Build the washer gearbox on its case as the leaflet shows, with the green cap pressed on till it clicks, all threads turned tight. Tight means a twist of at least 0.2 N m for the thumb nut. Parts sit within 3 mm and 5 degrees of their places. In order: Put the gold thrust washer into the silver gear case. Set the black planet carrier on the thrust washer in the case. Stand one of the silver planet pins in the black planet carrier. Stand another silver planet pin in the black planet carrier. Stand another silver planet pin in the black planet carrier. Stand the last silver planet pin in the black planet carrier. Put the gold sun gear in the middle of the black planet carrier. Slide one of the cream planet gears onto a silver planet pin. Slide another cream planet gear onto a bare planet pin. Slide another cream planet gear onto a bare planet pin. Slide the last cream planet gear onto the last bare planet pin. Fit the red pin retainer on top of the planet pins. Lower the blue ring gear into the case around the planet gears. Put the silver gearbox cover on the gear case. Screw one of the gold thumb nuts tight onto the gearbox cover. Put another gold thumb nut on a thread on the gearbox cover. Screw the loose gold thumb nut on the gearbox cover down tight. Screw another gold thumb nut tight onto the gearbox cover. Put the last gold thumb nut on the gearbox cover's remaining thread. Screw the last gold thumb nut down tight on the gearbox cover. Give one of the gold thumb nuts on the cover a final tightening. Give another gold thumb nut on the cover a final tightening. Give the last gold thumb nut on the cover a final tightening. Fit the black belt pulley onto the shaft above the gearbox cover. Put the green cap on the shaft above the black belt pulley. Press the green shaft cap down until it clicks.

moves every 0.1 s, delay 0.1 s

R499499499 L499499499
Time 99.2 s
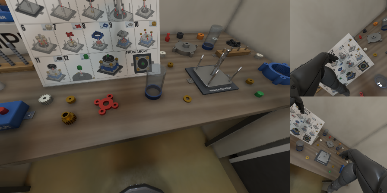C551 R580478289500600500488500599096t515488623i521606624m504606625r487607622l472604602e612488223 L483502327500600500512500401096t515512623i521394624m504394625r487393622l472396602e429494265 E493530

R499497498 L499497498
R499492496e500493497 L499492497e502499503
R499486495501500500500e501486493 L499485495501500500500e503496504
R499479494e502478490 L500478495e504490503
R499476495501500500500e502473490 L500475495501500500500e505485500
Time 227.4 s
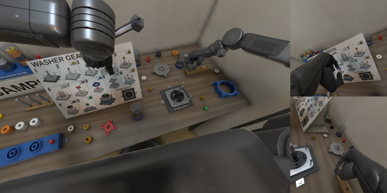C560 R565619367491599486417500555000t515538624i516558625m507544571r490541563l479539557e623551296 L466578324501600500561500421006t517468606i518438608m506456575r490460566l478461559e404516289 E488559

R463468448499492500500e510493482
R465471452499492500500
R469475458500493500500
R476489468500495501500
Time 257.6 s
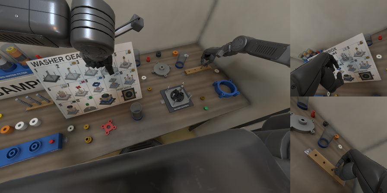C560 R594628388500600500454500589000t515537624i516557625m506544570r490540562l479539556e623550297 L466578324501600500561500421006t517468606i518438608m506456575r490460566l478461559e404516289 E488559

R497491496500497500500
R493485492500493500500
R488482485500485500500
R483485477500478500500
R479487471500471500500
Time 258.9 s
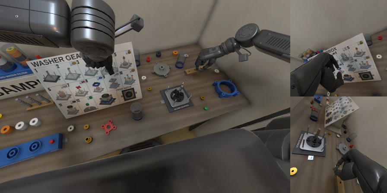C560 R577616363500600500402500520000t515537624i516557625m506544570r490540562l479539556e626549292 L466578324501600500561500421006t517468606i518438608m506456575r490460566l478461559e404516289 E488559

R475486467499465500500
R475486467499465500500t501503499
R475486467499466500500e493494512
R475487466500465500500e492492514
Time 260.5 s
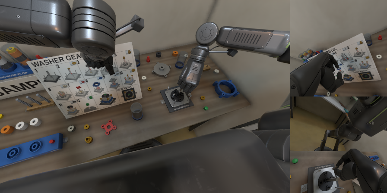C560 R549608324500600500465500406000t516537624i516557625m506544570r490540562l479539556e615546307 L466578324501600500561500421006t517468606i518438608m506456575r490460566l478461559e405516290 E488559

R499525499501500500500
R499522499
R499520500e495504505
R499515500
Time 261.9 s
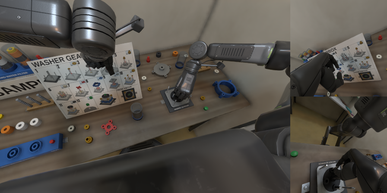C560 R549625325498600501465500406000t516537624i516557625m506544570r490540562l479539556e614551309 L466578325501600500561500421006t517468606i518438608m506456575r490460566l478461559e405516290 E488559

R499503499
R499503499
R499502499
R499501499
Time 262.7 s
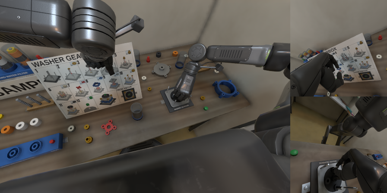C560 R549627325497600501465500406000t516537624i516557625m506544570r490540562l479539556e614552309 L466578325501600500561500421006t517468606i518438608m506456575r490460566l478461559e405517290 E488559

R500499499
R500500499
R500501499
R499501499
hold
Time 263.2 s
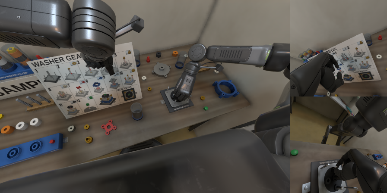C560 R549628325497600501465500406000t516537624i516557625m506544570r490540562l479539556e614552309 L466578325501600500561500421006t517468606i518438608m506456575r490460566l478461559e405516290 E488559

hold
hold
Rt500501500i500498500
R500500499t499500500i500499500
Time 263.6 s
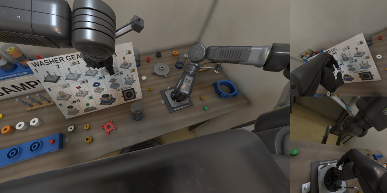C560 R549628325497600501465500406000t516537624i516557625m506544570r490540562l479539556e613552309 L466578325501600500561500421006t517468606i518438608m506456575r490460566l478461559e405516290 E488559

Rt500499500i500501500
R499498499t500498500i500502500
R499489499i500503500
R499479499t500497500i499503500
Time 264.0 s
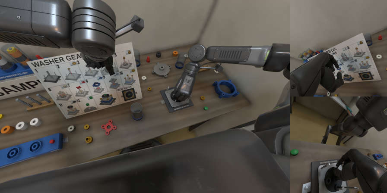C560 R549628325497600501465500406001t515536624i516559626m506544570r490540562l479539556e613552309 L466578325501600500561500421006t517468606i518438608m506456575r490460566l478461559e405517290 E488559

R499469499t500496500i499503500m500500502r500500502l500500502
R499462499
R499459499m500500503r500500502e506484494
R500459500i500501500r500500502l500500501
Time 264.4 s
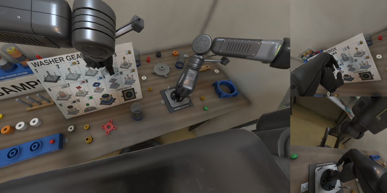C560 R549618325497600501465500406006t515532624i515562625m507544572r490540564l479539558e615549307 L466578325501600500561500421006t517468606i518438608m506456575r490460566l478461559e405516290 E488559

R501462501500503500500l500500501
R504467505500507500500
R510482511500515499500m500499501
R516497518499523499500
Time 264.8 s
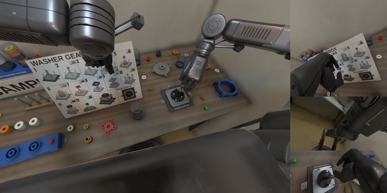C560 R550602326497600502460500408007t515531624i516562626m507544574r490540566l479539559e617543304 L466577324501600500561500421006t517468606i518438608m506456575r490460566l478461559e405516289 E488559

R520507523499530499500
R522509526499534499500e514504482
R523510527499535498500
R523509527499535498500
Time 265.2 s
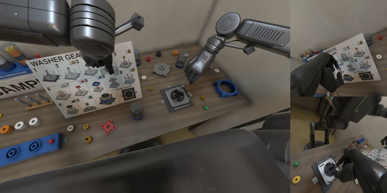C560 R558605335499600501428500431006t515531624i516562626m507543574r490540566l479539559e622546298 L466577324501600500561500421006t517468606i518438608m506456575r490460566l478461559e405516289 E488559

R524510527499535499500
R524509528499536499500
R525510528499536499500
R524510528499535499500
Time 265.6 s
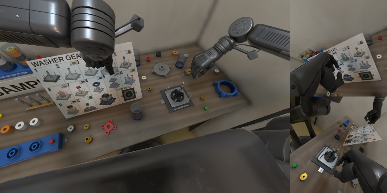C560 R567609346500600498404500471006t515531624i516562626m507543574r490540566l479539559e626548293 L466578324501600500561500421006t517468606i518438608m506456575r490460566l478461559e404516290 E488559

R524510527499535500500
R524509527499536500500
R524509527499535500500
R524509527499535500500
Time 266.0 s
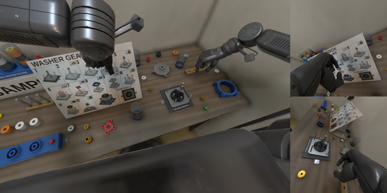C560 R576613357499600496402500518006t515531624i516562626m507543574r490540566l479539559e628550288 L466578324501600500561500421006t517468606i518438608m506456575r490460566l478461559e404516289 E488559

R524510528499535500500e503500495
R524510527499536500500e502499497
R524509528499535501500e500499500
R524509527499535501500e500499501
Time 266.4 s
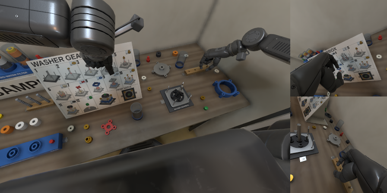C560 R586617368497600495420500560006t515531624i516562626m507543574r490540566l479539559e629550287 L466578324501600500561500421006t517468606i518438608m506456575r490460566l478461559e404516289 E488559

R524509527500535501500
R524510527500536501500
R524509527500536501500
R523509527500535501500
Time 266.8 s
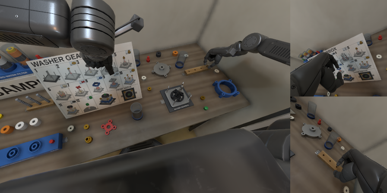C560 R595622379492600496456500590006t515531624i516562626m507543574r490540566l479539559e628550288 L466578324501600500561500421006t517468606i518438608m506456575r490460566l478461559e404516289 E488559

R522509525500532501500
R518508521500528501500
R515507516500523500500
R510504511500517500500
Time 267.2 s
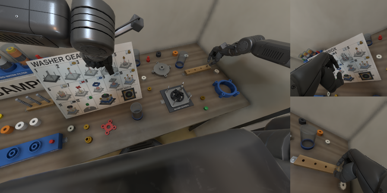C560 R603625388490599499495500600006t515531624i516562626m507543574r490540566l479539559e626550292 L466578324501600500561500421006t517468606i518438608m506456575r490460566l478461559e404516289 E488559

R505502506500509500500
hold
hold
hold
R499503499
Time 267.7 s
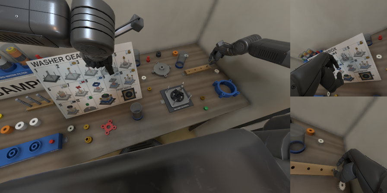C560 R605627391490599500506500600006t515531624i516562626m507543574r490540566l479539559e624549295 L466578324501600500561500421006t517468606i518438608m506456575r490460566l478461559e404516289 E488559

R499508499
R499513499
R499514499
R499513499
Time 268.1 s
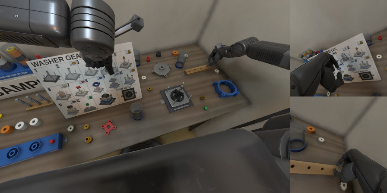C560 R605630391490599500506500600006t515531624i516562626m507543574r490540566l479539559e624550296 L466578324501600500561500421006t517468606i518438608m506456575r490460566l478461559e404516289 E488559

R499510499
R499505499
hold
hold
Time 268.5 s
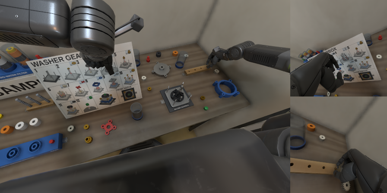C560 R605634391490599500506500600006t515531624i516562626m507543574r490540566l479539559e623552297 L466578324501600500561500421006t517468606i518438608m506456575r490460566l478461559e404516289 E488559

hold
Rt500504500i500495500
hold
Rt500504500i501494500
Rt500504500i501494500
Rt500504500i501494500
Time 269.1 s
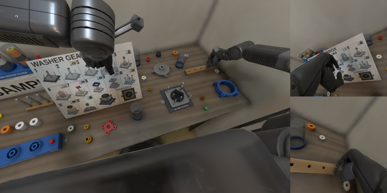C560 R605634391490599500506500600000t515535624i516558626m507543574r490540566l479539559e623552297 L466578324501600500561500421006t517468606i518438608m506456575r490460566l478461559e404516289 E488559

Rt500501500i500497499
Rt500502499i500496498m500500498r500500499l500500499
Rm500500497r500500498l500500498
Rt500503499r500500497
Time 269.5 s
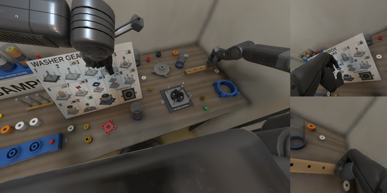C560 R605634391490599500506500600000t515535625i516555626m507543574r490540566l479539559e623552297 L466578324501600500561500421006t517468606i518438608m506456575r490460566l478461559e404516289 E488559

Ri500497499m500500498l501500498
hold
hold
R499495499
R499492499
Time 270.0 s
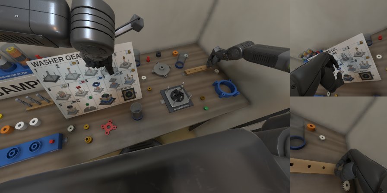C560 R605634391490599500506500600000t515535624i516555626m507543571r490540563l479539556e623552297 L466578324501600500561500421006t517468606i518438608m506456575r490460566l478461559e404516289 E488559

R499487499
R499485499
R500482499
R499482498
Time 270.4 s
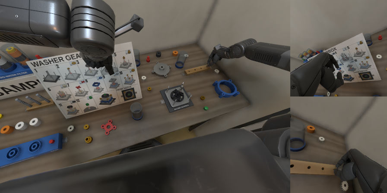C560 R605631391490599500506500600000t515535624i516555626m507543571r490540563l479539556e623551296 L466578324501600500561500421006t517468606i518438608m506456575r490460566l478461559e404516289 E488559

R493483493500496500500
R486487485500491500500
R477487475500484500500
R469485468500478500500
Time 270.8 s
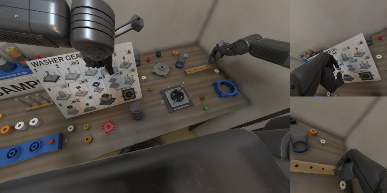C560 R603625389490599500501500600000t515535624i516555626m507543571r490540563l479539556e625550293 L466578324501600500561500421006t517468606i518438608m506456575r490460566l478461559e404516289 E488559

R462481460500472500500
R457478454500469500500
R453476451500467500500
R452477451500466501500
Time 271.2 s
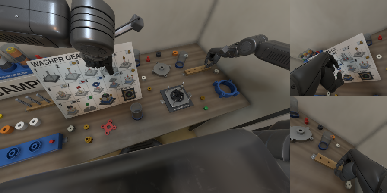C560 R593620377491600497474500597000t515535624i516555626m507543571r490540563l479539556e630550283 L466578324501600500561500421006t517468606i518438608m506456575r490460566l478461559e404516289 E488559

R452477450499465501500
R453477451499466501500t501503499i500498499m500500499r500501499
R453477451499466500500
R453478452499467500500
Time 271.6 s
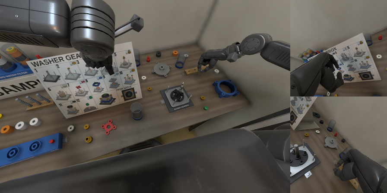C560 R573611356493600493431500573000t515535624i516555626m507543570r490541562l479539556e633551277 L466578324501600500561500421006t517468606i518438608m506456575r490460566l478461559e404516290 E488559

R457480456499469500500
R463484462499474501500
R474493473499481501500
R483504482499487501500
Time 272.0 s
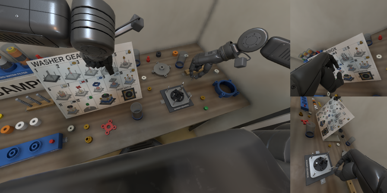C560 R559604341496600491410500543000t515536624i516556626m507543570r491541562l479539556e632550278 L466578324501600500561500421006t517468606i518438608m506456575r490460566l478461559e404516290 E488559

R491513491
R496519496500497500500
R499522499
R500523500
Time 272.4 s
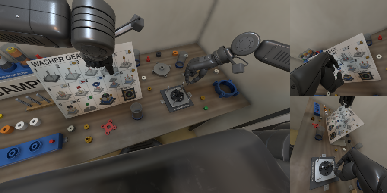C560 R554607334497599490404500529000t515536624i516556626m507543570r491541562l479539556e632550280 L466578324501600500561500421006t517468606i518438608m506456575r490460566l478461559e404516290 E488559

R499524500
R499524500
R499522499e498498506 Le500500500
R499520499
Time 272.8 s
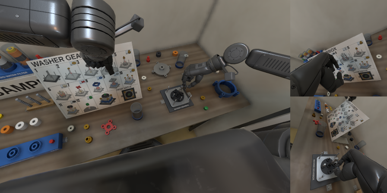C560 R554616335497599490404500528000t515536624i516556626m507543570r491541562l479539556e631551281 L466578324501600500561500421006t517468606i518438608m506456575r490460566l478461559e404516290 E488559

R498514500
R498511499
R498506499
hold
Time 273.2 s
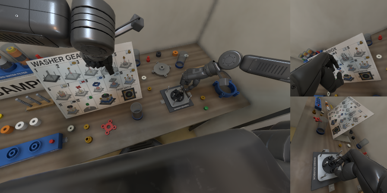C560 R554623334497599490404500528000t515536624i516556626m507543570r491541562l479539556e630551283 L466578324501600500561500421006t517468606i518438608m506456575r490460566l478461559e404516290 E488559

R499499499
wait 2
R499501500
R499504500
R499505500
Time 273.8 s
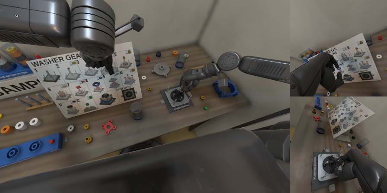C560 R553624334497599490404500528000t515536624i516556626m507543570r491541562l479539556e630551284 L466578324501600500561500421006t517468606i518438608m506456575r490460566l478461559e404516290 E488559

R499505500
R499503500
R499502500
R500501499
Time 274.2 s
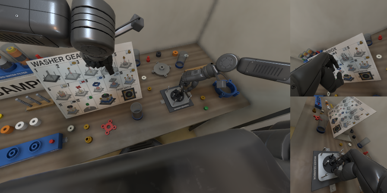C560 R553626334497599490404500528000t515536624i516556626m507543570r491541562l479539556e630551284 L466578324501600500561500421006t517468606i518438608m506456575r490460566l478461559e404516290 E488559

hold
hold
hold
R499499500
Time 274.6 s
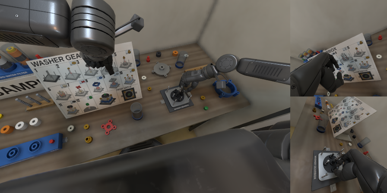C560 R554627334497599490404500528000t515536624i516556626m507543570r491541562l479539556e630551284 L466578324501600500561500421006t517468606i518438608m506456575r490460566l478461559e404516290 E488559

R499500500
hold
R499501499
hold
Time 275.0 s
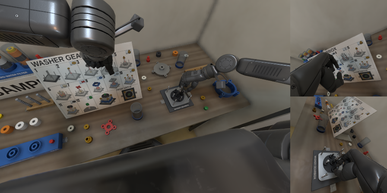C560 R553627335497599490404500528000t515536624i516556626m507543570r491541562l479539556e630551285 L466578324501600500561500421006t517468606i518438608m506456575r490460566l478461559e404516290 E488559

hold
hold
R499500500
R499501500t500501500i500499500
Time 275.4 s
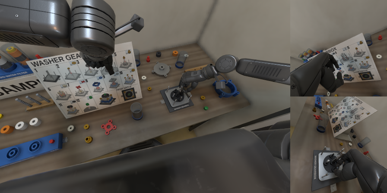C560 R553627334497599490404500528000t515536624i516556626m507543570r491541562l479539556e630551285 L466578324501600500561500421006t517468606i518438608m506456575r490460566l478461559e404516290 E488559

Rt500499500i500501500
R499498499t500498500i500501500
R499490499t500498500i500502500
R499481500t500497500i499503500
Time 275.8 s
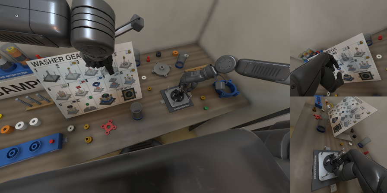C560 R553628334497599490404500528001t515535624i516557626m507543570r491541562l479539556e630551285 L466578324501600500561500421006t517468606i518438608m506456575r490460566l478461559e404516290 E488559

R499471500t500496500i499506500m500500501r500500501l500500501
R499465499t500498500m500500502r500500502l500500502
R499461499i500503500
R499462499m500500502r499500502l500500502
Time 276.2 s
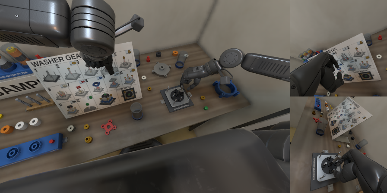C560 R553619335497599490404500528007t515531624i515562626m507543571r491541563l479539557e631550282 L466578324501600500561500421006t517468606i518438608m506456575r490460566l478461559e404516290 E488559

R499467499m500500502
R499474500r500499501
R499484500r500499501
hold
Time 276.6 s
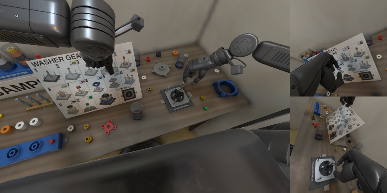C560 R553606335497599490404500528007t515531624i516563626m507543573r490541565l479539559e632550280 L466578324501600500561500421006t517468606i518438608m506456575r490460566l478461559e404516290 E488559

hold
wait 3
R499500500
hold
hold
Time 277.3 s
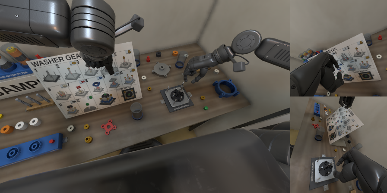C560 R553605335497599490404500528007t515531624i516563626m507543574r490540566l479539559e632550280 L466578324501600500561500421006t517468606i518438608m506456575r490460566l478461559e404516290 E488559

hold
R491498495t500497500i499502500 L498493505
R481497490499499500500t500494500i499505500 L496486513
R467498484498497500500 L494475523
R457499479498495500500 L492469529
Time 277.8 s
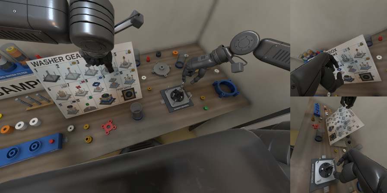C560 R550604333497599490404500528011t515528624i515565626m507543574r490540566l479539559e631549281 L466576326500600500561500421006t517468606i518438608m506456575r490460566l478461559e404516289 E488559

R447501474498494501500m499500501e485489533 L491465533e502489495
R441502470497494501500i500501500 L491465533e504489496
R437503469497494501500 L493471527e506491498
R436504468497494501500 L495479520
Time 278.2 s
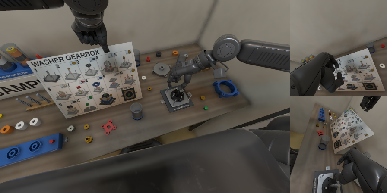C560 R535605325497599487402500522015t515525624i515568626m506543574r490540566l479539559e625546293 L463565337501600500561500421006t517468606i518438608m506456575r490460566l478461559e405512287 E488559

R435504467497493501500 L497488511
R436504467497493501500e448488553
R436504467497493501500
R436504467497494501500 L499499498
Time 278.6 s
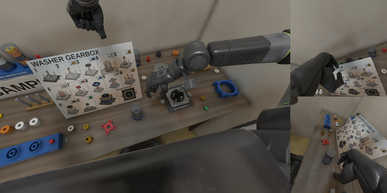C560 R509607311498598482401501512016t515525624i515568626m506544575r490540566l479539559e609541313 L462558344501600500561500421006t517468606i518438608m506456575r490460566l478461559e406511287 E488559

R435504467497494501500
R436505467497494501500
R438509468497494501500e424507526
R438513469497494501500
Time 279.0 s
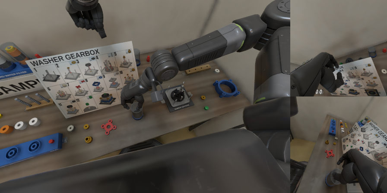C560 R488608300500598478400501505016t515525624i515568626m506544575r490540566l479539559e582540329 L462557344501600500561500421006t517468606i518438608m506456575r490460566l478461559e406511287 E488559

R439519470497494500500
R439524470497494500500
R440526470498494501500e430528499
R442525472498494501500e433527492
